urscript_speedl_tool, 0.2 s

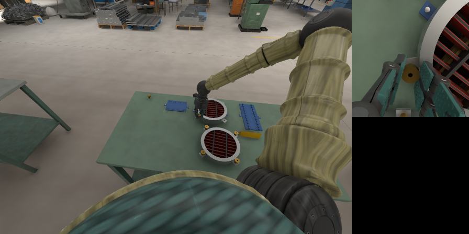R 168 703 635, 1 100 0, 98 -1 21, 25. Base. Camera 777, 0 76 65, 100 0 0

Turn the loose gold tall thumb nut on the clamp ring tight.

speedl(in_tool([0.000, 0.000, 0.000, 0.02, 0.00, 1.25]), a=5)
rq_move(207)
set_base([0.000, 0.000, 0.00])
